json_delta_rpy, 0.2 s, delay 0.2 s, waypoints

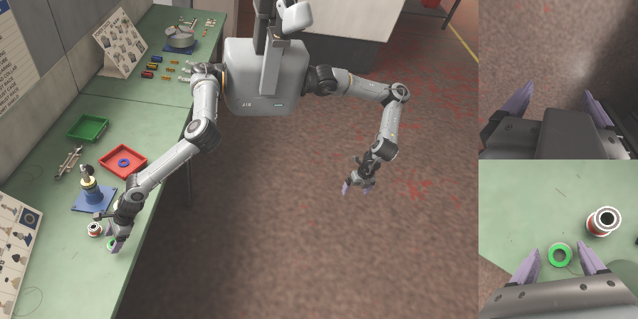R 515 -597 931, 20 -43 -88, -91 -42 0, 70. L 298 444 917, 0 0 -100, 0 -100 0, 94. Base. Camera 1147 -259 2043, -68 12 -72, 9 99 8

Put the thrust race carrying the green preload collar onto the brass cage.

{"right": {"position": {"x": -0.5, "y": -0.1, "z": -11.9}, "rotation": {"roll": -0.1, "pitch": -0.1, "yaw": -0.2}}, "left": {"position": {"x": 0.1, "y": 0.0, "z": 0.0}}, "base": {"forward": 0.0, "left": -0.1, "turn_left": 0.0}}
